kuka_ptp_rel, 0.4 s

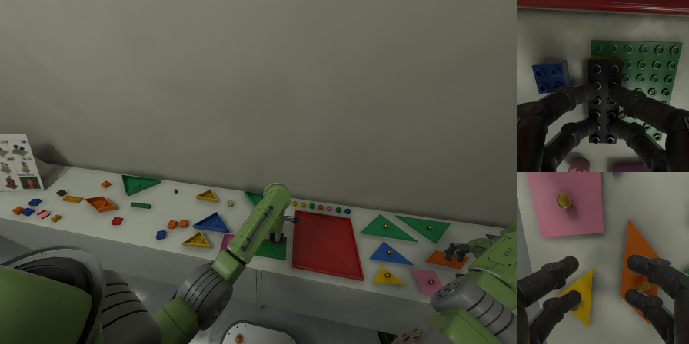R joints 50 30 38 36 133 130 81, 436 -630 79, 1 -1 -100, 100 3 1, 43, tips 18 -29 147, 18 30 147, -18 29 147, -18 -30 146. L joints -25 -18 78 45 48 -131 75, 456 18 47, 2 -1 -100, -100 -3 -1, 10, tips 18 12 145, 18 -13 145, -18 -12 146, -18 14 147. Torso joints 739. Base. Camera 107 13 730, 71 13 -69, 18 -98 0

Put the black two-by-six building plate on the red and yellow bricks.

R: PTP_REL {A1 -0.30, A2 -1.19, A3 1.00, A4 0.56, A5 -0.29, A6 0.56, A7 -0.55}
R: GRIP(43.2)
L: PTP_REL {A1 0.02, A2 -0.26, A3 0.91, A4 -0.18, A5 0.49, A6 -0.78, A7 0.47}
L: GRIP(0.0)
L: SET_thumb({thumb_x 0.0, thumb_y 1.9, thumb_z 1.5})
L: SET_index({index_x 0.0, index_y -1.8, index_z 2.1})
L: SET_middle({middle_x 0.0, middle_y -2.3, middle_z 2.1})
L: SET_ring({ring_x 0.0, ring_y 2.5, ring_z 2.1})
